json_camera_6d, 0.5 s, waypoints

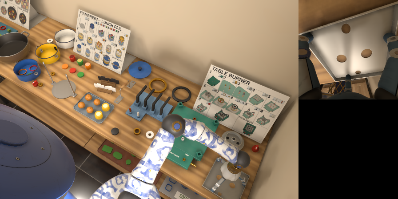R 381 395 1210, -1 57 82, 19 80 -56, 142, tips 0 -94 139, 81 47 139, -81 47 139. Base. Camera 2079, 1 -58 -81
{"arm": {"position": [0.381, 0.395, 1.210], "rotation": [0.982, -0.148, 0.117, 0.189, 0.805, -0.563], "gripper": 0.142, "thumb": [0.000, -0.094, 0.139], "index": [0.081, 0.047, 0.139], "middle": [-0.081, 0.047, 0.139]}, "base": [0.000, 0.000, 0.000]}

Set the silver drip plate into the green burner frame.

{"arm": {"position": [0.382, 0.386, 1.196], "rotation": [0.982, -0.145, 0.119, 0.187, 0.808, -0.559], "gripper": 0.142, "thumb": [0.000, -0.119, 0.116], "index": [0.106, 0.062, 0.115], "middle": [-0.106, 0.061, 0.115]}, "base": [0.000, 0.000, 0.000]}
